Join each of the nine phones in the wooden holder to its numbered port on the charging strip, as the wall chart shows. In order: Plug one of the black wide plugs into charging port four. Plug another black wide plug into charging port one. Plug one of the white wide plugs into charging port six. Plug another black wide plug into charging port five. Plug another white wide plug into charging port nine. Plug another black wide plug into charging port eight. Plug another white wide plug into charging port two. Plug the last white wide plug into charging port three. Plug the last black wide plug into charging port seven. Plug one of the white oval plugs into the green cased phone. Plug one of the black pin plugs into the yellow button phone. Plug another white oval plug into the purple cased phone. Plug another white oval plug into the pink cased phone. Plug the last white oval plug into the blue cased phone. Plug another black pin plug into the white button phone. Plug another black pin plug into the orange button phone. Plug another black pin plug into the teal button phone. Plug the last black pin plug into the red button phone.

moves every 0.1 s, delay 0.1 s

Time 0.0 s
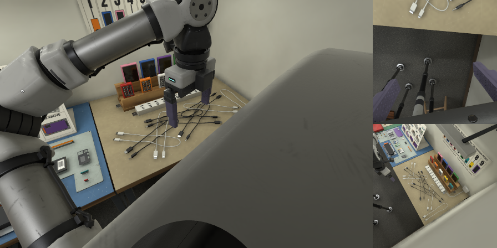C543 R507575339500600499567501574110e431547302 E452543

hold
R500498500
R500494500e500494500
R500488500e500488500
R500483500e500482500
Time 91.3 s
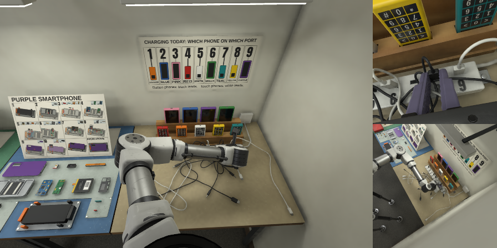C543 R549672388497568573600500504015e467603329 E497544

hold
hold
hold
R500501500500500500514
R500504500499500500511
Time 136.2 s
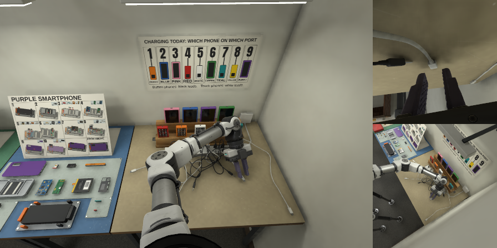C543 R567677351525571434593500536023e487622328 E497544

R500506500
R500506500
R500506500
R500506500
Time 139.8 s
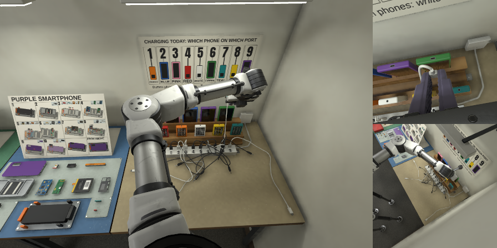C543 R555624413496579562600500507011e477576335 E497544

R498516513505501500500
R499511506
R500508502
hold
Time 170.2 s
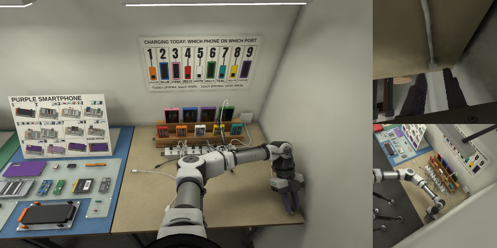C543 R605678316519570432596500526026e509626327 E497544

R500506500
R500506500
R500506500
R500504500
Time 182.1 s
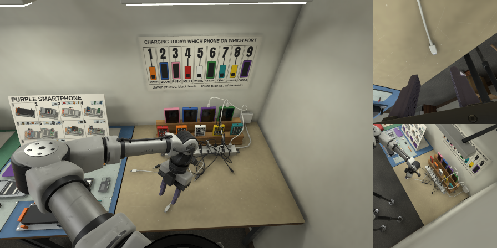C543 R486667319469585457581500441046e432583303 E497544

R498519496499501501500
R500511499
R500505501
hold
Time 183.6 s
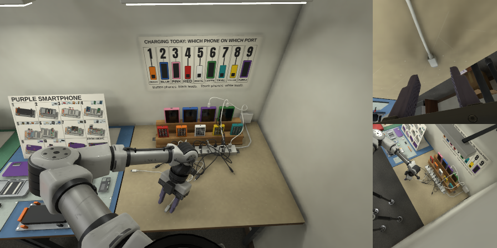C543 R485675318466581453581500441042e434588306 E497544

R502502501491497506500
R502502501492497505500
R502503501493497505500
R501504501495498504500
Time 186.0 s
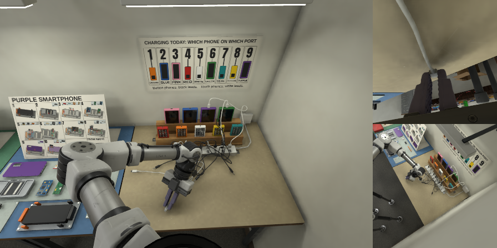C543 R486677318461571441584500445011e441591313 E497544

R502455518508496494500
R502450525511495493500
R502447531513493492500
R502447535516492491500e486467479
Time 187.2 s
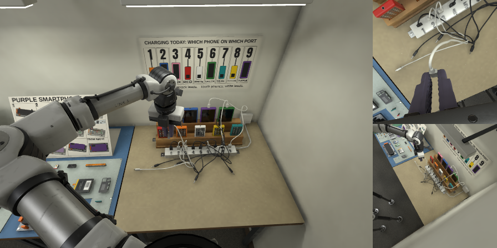C543 R488625369502600508598500478011e428564296 E497544

R499497572530488496500e503515509
R498503569528489497500e506519514
R497506564526490499500e508521517
R498511553521493500500e509522516
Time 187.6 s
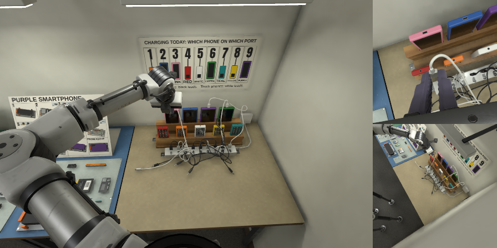C543 R487623398502587549600500496011e429570299 E497544

R499515541515495500500e509522515
R499516526509497500500
R500516514
R500512506
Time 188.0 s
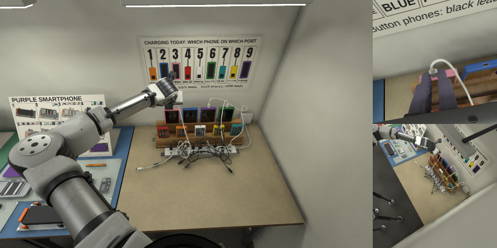C543 R486628416498574567600500504011e433578305 E497544

R500508502
R500504500
hold
hold
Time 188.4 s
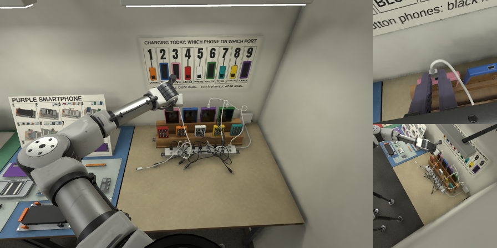C543 R486631418498573568600500504011e434580306 E497544

hold
hold
hold
hold
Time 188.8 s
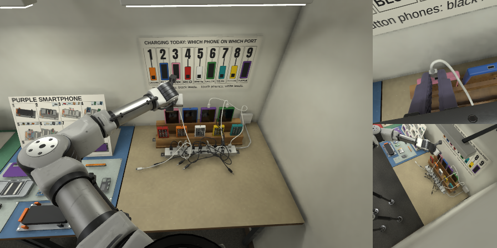C543 R486631418498573568600500504011e434580306 E497544

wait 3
R500501499
R501502498501499500500
R501503498
R501503499
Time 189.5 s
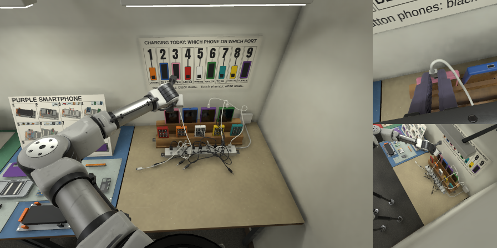C543 R487632417497573568600500505011e434581306 E497544

R500504500
R500505501
R500504502
R500502502
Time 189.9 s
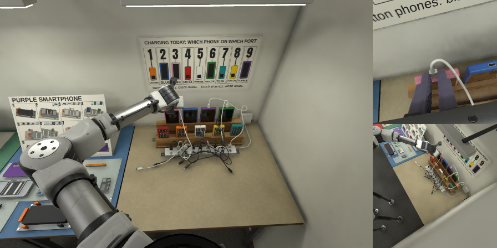C543 R487634417497573568600500505011e434582306 E497544

R500502502
R500503501
R500505500
R500506500
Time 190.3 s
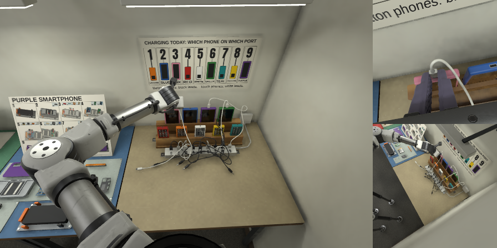C543 R487635418497573569600500505011e434583306 E497544

R500508499
R500510500
R500510500e501500501
hold
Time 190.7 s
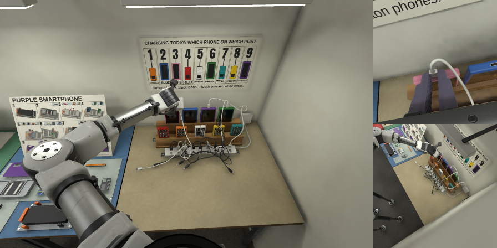C543 R487636418497572569600500505011e434584306 E497544

hold
R500501501500500500500
hold
hold
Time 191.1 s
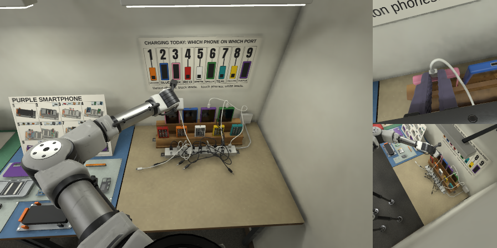C543 R487636418497572570600500505011e434583306 E497544

hold
hold
R500502500499500500514
R500503499499500500511
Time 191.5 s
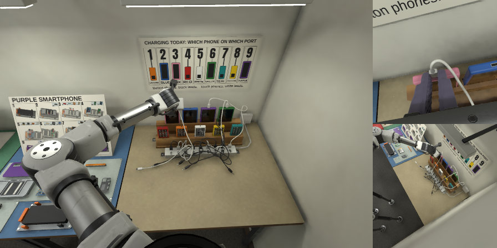C543 R487636418497572569600500505011e434583306 E497544

R500505499498500500500
hold
hold
hold
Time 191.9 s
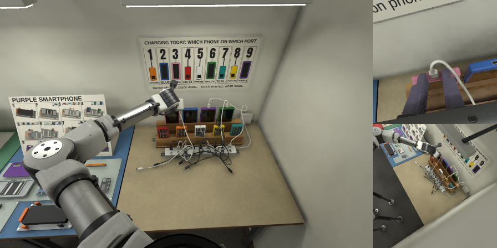C543 R487637418497573568600500505022e434584306 E497544

hold
hold
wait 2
R500499500
R500498500
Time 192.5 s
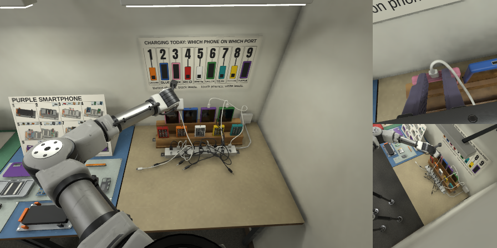C543 R487637418497573568600500505022e434583307 E497544

R500497500
R500495497
R500492492500501500505
R499488486498502500500
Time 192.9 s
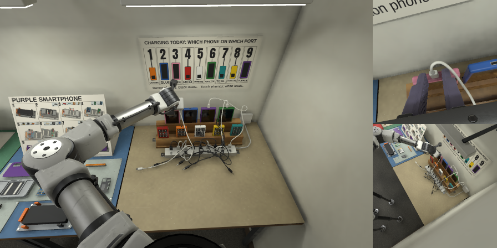C543 R487636417497573568600500505022e434583306 E497544

R498485481495505500509
R496484477489510501500e491476487
R491487473484516502512e492474487
R488491471478521503500
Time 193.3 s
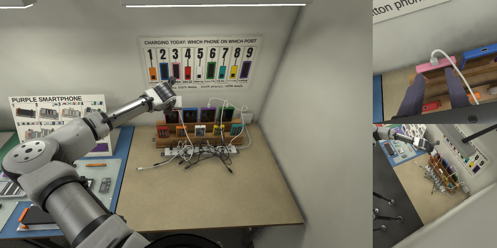C543 R486630410502578562600501497031e430577302 E497544

R486495470474525505505
R484499469473528508500
R482502469473528511500
R481505469474528514500
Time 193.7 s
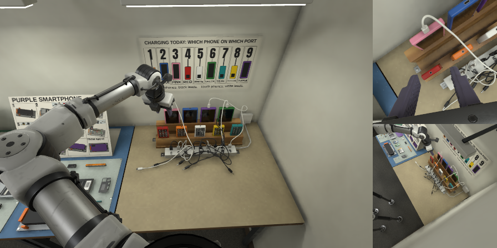C543 R480628397511595530593501463046e430570300 E497544

R479508470475527517500e517485518
R477511470477527520500e517485517
R475515471480527521500e515487514
R473524471482527523500
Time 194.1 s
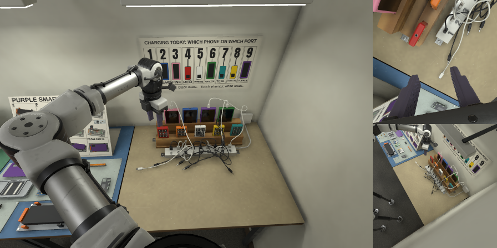C543 R470631383488599491567501426046e438563308 E497544

R472532471484526525500
R472541471487525525500
R472546473490524524500e505507507
R476546478493521521500e505510508
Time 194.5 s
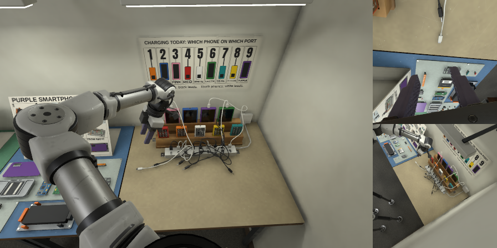C543 R458646370450585482534500406046e440564311 E497544

R482544484496516517500e506514509
R489542490498510511500
R494540494499505506500
R498535498
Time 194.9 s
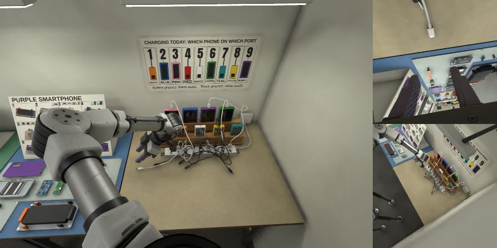C543 R451662364431572490515500401046e442569314 E497544

R500528500
R500519500
R500511500
R500505500
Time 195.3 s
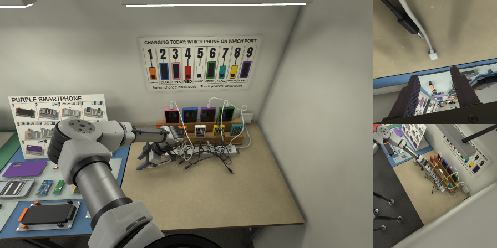C543 R451674364430571490513500401046e443578316 E497544

hold
R500500500
hold
R500501500500500500477
R500503499
R500505499500501500500
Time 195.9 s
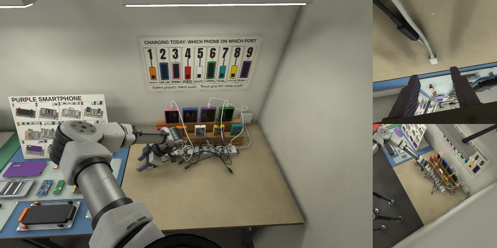C543 R451676364430571491513500401046e443579316 E497544

R499505499e501500501
R499505498e501500501
R500505498
R500506498500501500500
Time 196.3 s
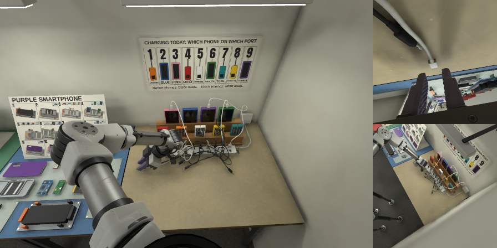C543 R450678363430571491512500401023e444580317 E497544

R499506499
R499506499
R500506500
R500505501
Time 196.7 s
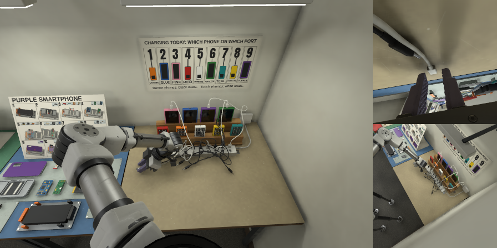C543 R450681362430571492512500401023e444582317 E497544

R500505501
R500505500
R500506500
R500501500500500500500
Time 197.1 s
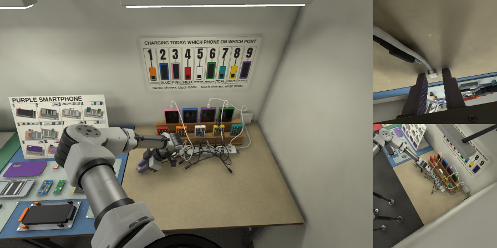C543 R450682363429570492512500401023e444583317 E497544

R500499500
hold
hold
R500500500
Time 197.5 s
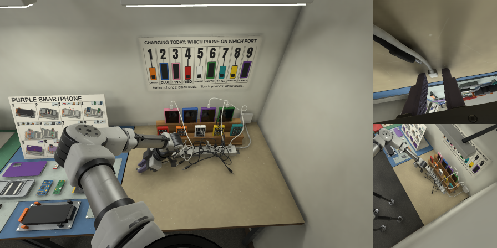C543 R450681363429570491512500401023e444582317 E497544

hold
R500500500500500499477
R500498500
hold
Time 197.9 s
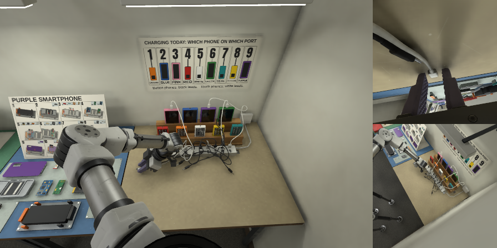C543 R450681363430571492512500401023e444582316 E497544

R500499500
hold
hold
hold
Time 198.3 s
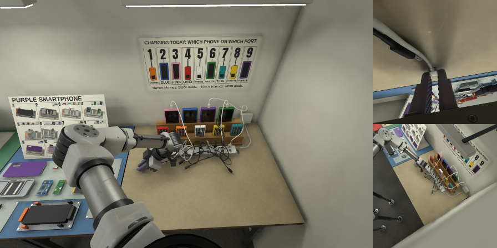C543 R450681363430571492512500401011e444582316 E497544

hold
hold
R500496500
R501491500
R501483501500499499500
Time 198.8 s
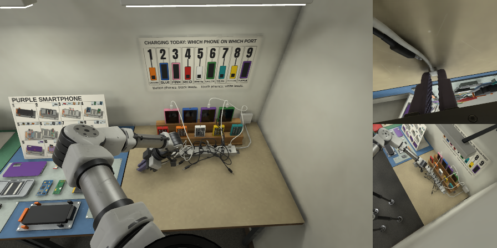C543 R450680362430571492512500401011e443582316 E497544

R503476502500498498500
R507467504501495495500
R511459506502491491500e494475492
R516452509503487487500
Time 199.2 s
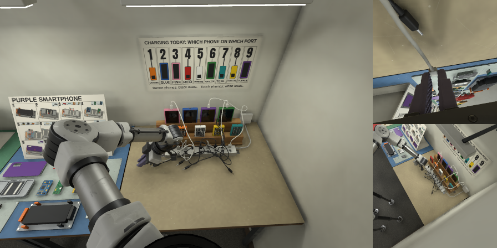C543 R452668364434575489517500401011e441573313 E497544

R521449512504485485500
R524448514505483483500
R525449516506482483500e496483492
R527454518508481482500e496487493
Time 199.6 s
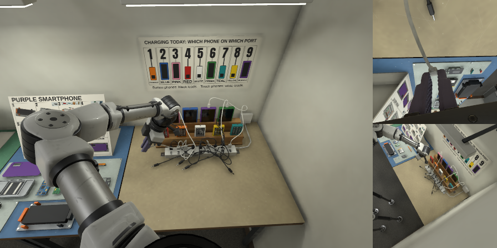C543 R461646369456588482539501408011e438564309 E497544

R529460520511480481500e495493493
R530469523514478480500e493500492
R532475525516476480500e492504493
R534480528518475481500e491507492
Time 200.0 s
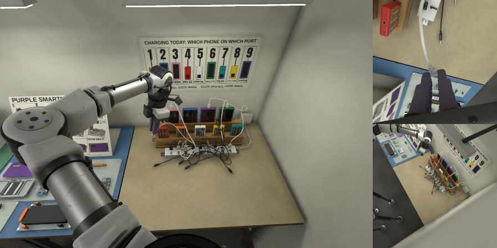C543 R474631378487599490565501424011e436564306 E497544

R534482530521474482500e491507491
R535486532523474484500
R535490534524474486500
R537496537526474489500
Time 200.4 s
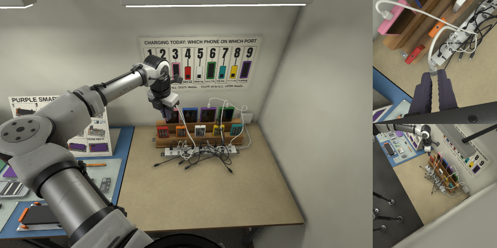C543 R486624390508598516587501451011e434566304 E497544

R537500539527475492500
R536504537525477494500
R532508534523479496500e518508522
R524512529519484498500
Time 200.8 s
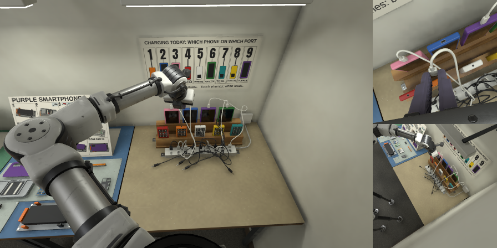C543 R501623405507585552599501486011e436569308 E497544

R517514522513489500500
R509515515507494501500
R504514508504498501500
R500510504
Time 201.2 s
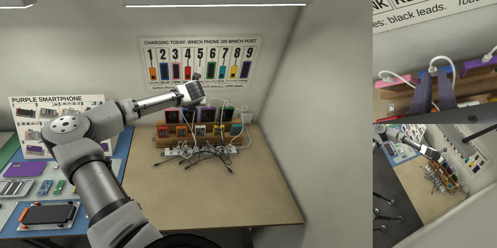C543 R509630416497573569600500504011e444576316 E497544

R499505501500500500500
R500502500
hold
hold
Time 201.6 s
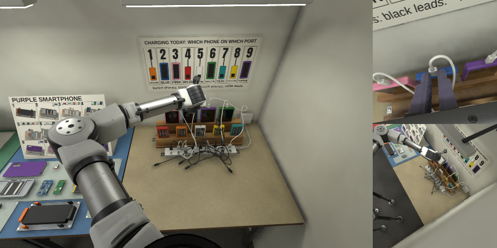C543 R509632416497572569600500504011e444577317 E497544

hold
hold
hold
R500501500
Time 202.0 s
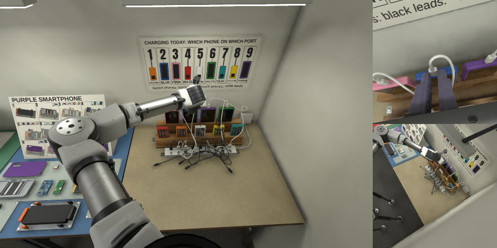C543 R509632416497572569600500504011e444577317 E497544

R499502500
R499503500
R499503500
R500503501
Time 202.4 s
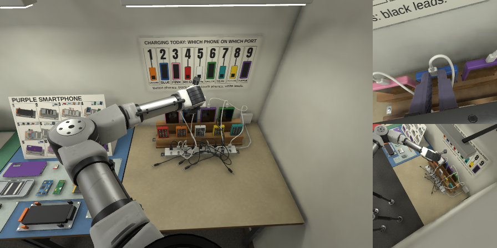C543 R509633416497572569600500504011e444577316 E497544

R500504501e501499501
R500504501
R500503502
R501502502
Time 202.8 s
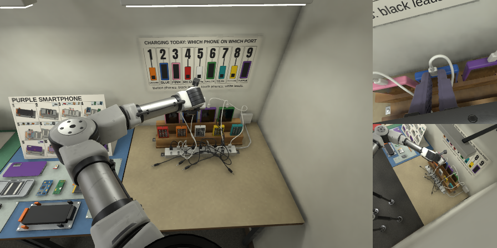C543 R509634417497572569600500504011e444577317 E497544

R501503501
R500504500
R499505500
R499507499
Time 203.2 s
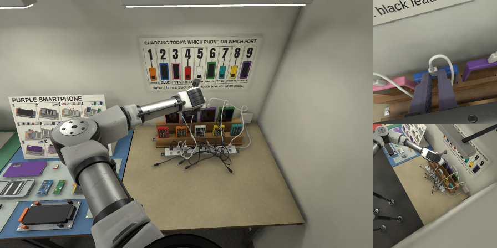C543 R509635417497572569600500504011e444578317 E497544

R500509500
R500510500
hold
hold
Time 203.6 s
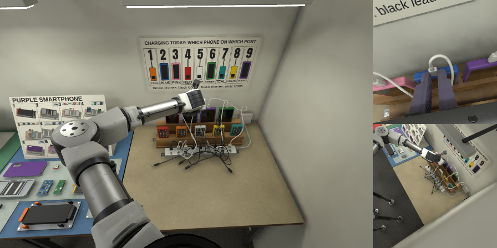C543 R509635418497571571600500504011e444579317 E497544

R499503500
R499497500
R500495500
R500493500
